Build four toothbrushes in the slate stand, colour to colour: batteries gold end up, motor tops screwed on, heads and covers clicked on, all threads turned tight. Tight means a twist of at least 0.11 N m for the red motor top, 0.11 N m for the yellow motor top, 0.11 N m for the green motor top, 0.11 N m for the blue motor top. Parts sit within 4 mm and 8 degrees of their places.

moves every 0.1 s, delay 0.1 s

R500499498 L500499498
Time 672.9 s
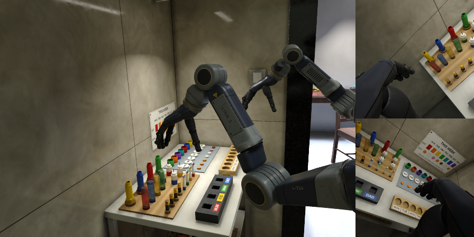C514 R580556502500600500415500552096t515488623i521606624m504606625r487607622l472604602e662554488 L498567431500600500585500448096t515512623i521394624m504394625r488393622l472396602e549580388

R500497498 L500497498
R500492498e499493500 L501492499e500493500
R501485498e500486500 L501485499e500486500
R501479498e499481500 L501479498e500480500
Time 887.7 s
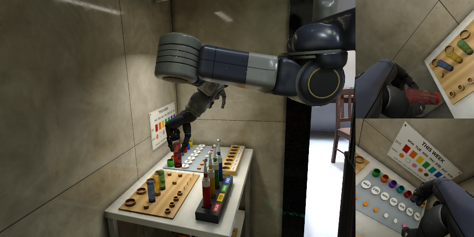C514 R546563570500600500407500537050t515515624i523579625m507579625r490540566l479539560e648523554 L500573455490597478593501464011t515472624i515436625m507455563r490458556l478458551e501499386

L544476488e504486511
L534491491e502495515
L522504494e499502513
L511506496t502484495i503517494
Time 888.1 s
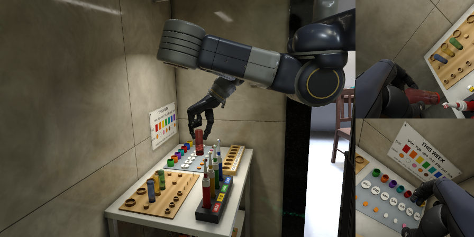C514 R546563570500600500407500537050t515515624i523579625m507579625r490540566l479539560e648523554 L517566451490597478593501464011t515472624i515436625m507455563r490457556l478458551e502496392

L504502498500500499500t501490497i502511497
Lt501492498i501509498
Lt501491498i501508498
L501500499
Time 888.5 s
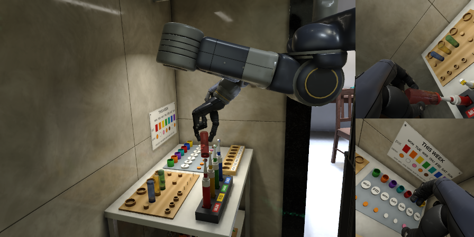C514 R546563570500600500407500537050t515515624i523579625m507579625r490540566l479539560e648523554 L518567451491597478593500464012t515473624i515435625m507455563r490457556l478458551e502497392

L501502500
L501506500500500501500
L501515499
L501525499
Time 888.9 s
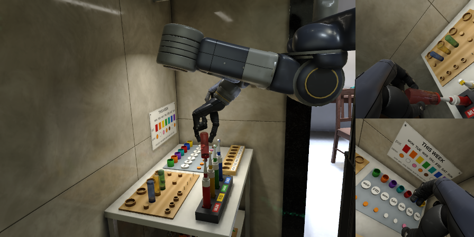C514 R546563570500600500407500537050t515515624i523579625m507579625r490540566l479539560e648523554 L518569451491597478593501464012t515472624i515435625m507455563r490457556l478458551e502498393

L501532499e497517511
L500534498e497517509
L500529498t501490497i502510497e499516509
L501522499t501491498i501509498
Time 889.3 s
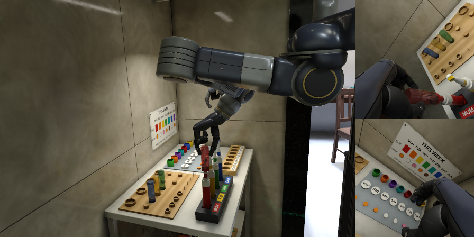C514 R546563570500600500407500537050t515515624i523579625m507579625r490540566l479539560e648523554 L518582451490597477593501464012t515472624i515435625m507455563r490457556l478458551e500505398

L501517499
L501514498
L501514498
L501514498t502489498i502510497
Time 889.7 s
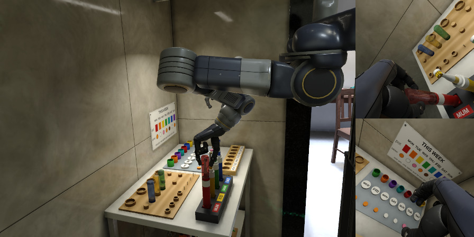C514 R546563570500600500407500537050t515515624i523579625m507579625r490540566l479539560e648523554 L518590451490597478593502464012t515473624i515436625m507455562r490457556l478458551e500511400

L501514497t502486497i502511497
Lt502484496i502513496
L501513495t502482495i502514495
Lt502480494i502516494
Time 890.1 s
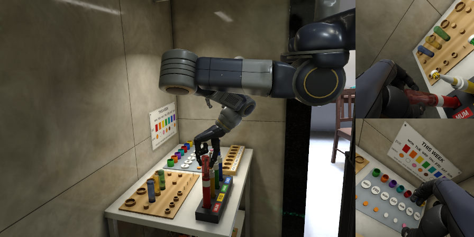C514 R547563570500600500407500537050t515515624i523579625m507579625r490540566l479539560e648523555 L518591452489597478593503464012t515474624i516438625m507454560r490457556l478458551e500511401

L501512495t502484496i502513496
L501506495t501494499i501504499m500500501
L501500495499501498500t500501500i500499500e500496497
L501499496t500502500i500498500e500496498
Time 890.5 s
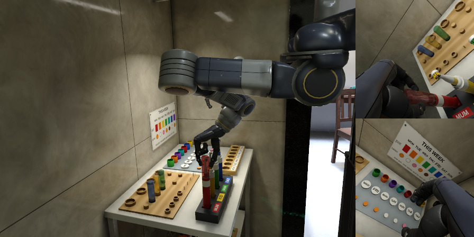C514 R546564570500600500407500537050t515515624i523579625m507579625r490540566l479539560e648523555 L518590452490597478593502463013t515474624i516437625m507454561r490457556l478458551e500510400

L501496497500499500500t500504500i500497500e500497500
L502487498t500504500i500496500e501493499
L500476500t500507500i500491500m500501505r500502504l501502502e501484494
L489468504t500504500m500502507r500501504l501503504e502478486
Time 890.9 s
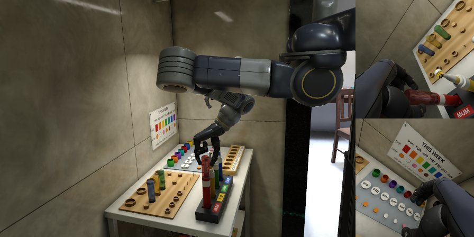C514 R546563570500600500407500537050t515515624i523579625m507579625r490540566l479539560e648523554 L518588451490597478593501464018t515477624i515434625m507454561r490457556l478458551e500509399

L475468511m499500507r500502507l500501504e502479481
L462489518i499498500m499500506l500501503e500494487
L453513522m500500505r500500504e497509495
L451527523i500499500m500500502r500500502l500500502e496517501
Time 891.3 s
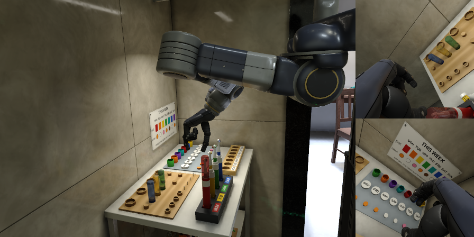C514 R546563570500600500407500537050t515515624i523579625m507579625r490540566l479539560e648523554 L508578456490597477593501464026t515481624i515426625m506455569r490460563l478460555e501502393

L452534522m500500502r500500502l501500502e497523508
L455537522501500500500e497525510
L457539521m500501502r500500501l500500502e499527515
Re498501501 L459540519r500500501l500500502e501529517
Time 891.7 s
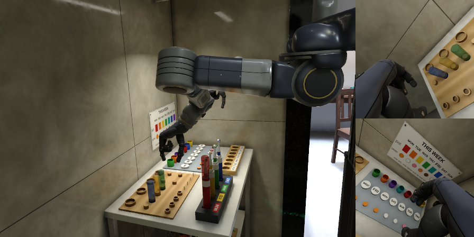C514 R546563570500600500407500537050t515515624i523579625m507579625r490540566l479539560e648523554 L486591466491597477593500464026t515481624i515425625m506456573r490460565l479461558e499511396

Re499501501 L462539518500501500500e503530518
L470532514m500500501e504524518
L480524509
L491513504
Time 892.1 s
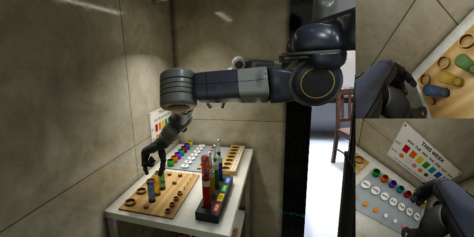C514 R546563570500600500407500537050t515515624i523579625m507579625r490540566l479539560e648523554 L469607473492597477593499464025t515481624i515425625m506456574r490460566l479461559e500522404

hold
L501500499
hold
L501502499t500496500i500503500
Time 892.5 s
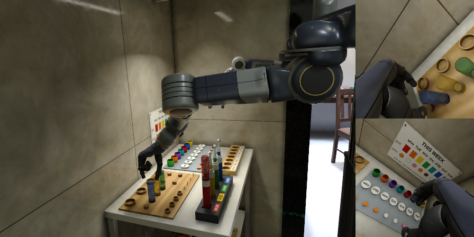C514 R546563570500600500407500537050t515515624i523579625m507579625r490540566l479539560e648523554 L466611475491597477593500463026t515481624i515425625m506456574r490460566l479461559e500525405

L501510499t500495500i500504500
L501519499t500495500
L501522499t500496500i500503500
L501520498t500496500i500503500
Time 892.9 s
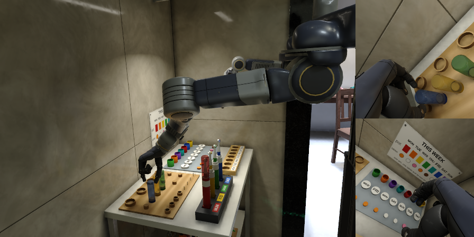C514 R546563570500600500407500537050t515515624i523579625m507579625r490540566l479539560e648523554 L466615475492597477593500464020t515477624i515428625m506456574r490460566l479461559e501528406

L501512498t500496500i500504500
Lt500496500
Lt500496500i499504500
Lt500501500
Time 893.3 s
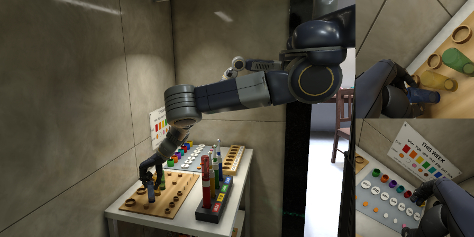C514 R546563570500600500407500537050t515515624i523579625m507579625r490540566l479539560e648523554 L466621475491597477593500463013t515473625i515432625m506456574r490460566l479461559e502532407

Lt501494499i501506499m500500499r500500499
L500498499t501486496i502512497m500500497r500500497l500500498
L501489499t502479493i503517494l501500497e498492500
L504479499i502517494m500500497r500500497e497485499
